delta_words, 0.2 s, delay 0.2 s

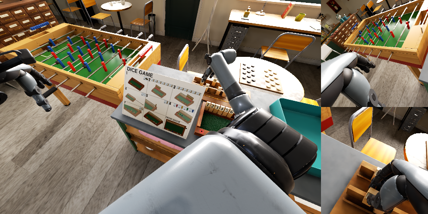R 300 538 627, -35 92 -16, 39 30 87, 9, tips 17 33 123, 25 59 124, 6 58 125, -13 41 58. L -363 270 244, 0 100 0, 56 0 -83, 96, tips 17 13 122, 29 -106 123, 6 -107 125, -18 -107 121. Base. Head -34 54. Camera 624, 0 81 59, 100 0 0

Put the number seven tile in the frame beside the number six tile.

R right 35 up 55 near 32 tipaway 1 cw 1 tipleft 2 close 9t502516494i499493497m500489495r500500499 L right 0 B500500500
